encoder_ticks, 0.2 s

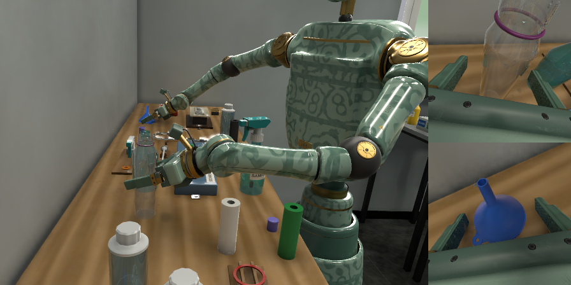R joints 38 75 -77 46 -71 -12 11, 423 -808 15, 67 -52 -52, -62 -79 0, 109. L joints 54 16 -47 64 -119 33 -38, 696 42 103, 65 -65 -39, -70 -71 1, 99. Torso joints 317. Base. Camera 899 742 427, -46 -83 -31, -88 46 7
2481,2899,1172,2576,1240,1916,2171,109,2664,2231,1511,2777,691,2419,1610,99,317,0,0,2048

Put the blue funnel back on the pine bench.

2488,2885,1170,2561,1223,1928,2168,110,2666,2228,1511,2771,694,2419,1607,99,317,0,0,2048
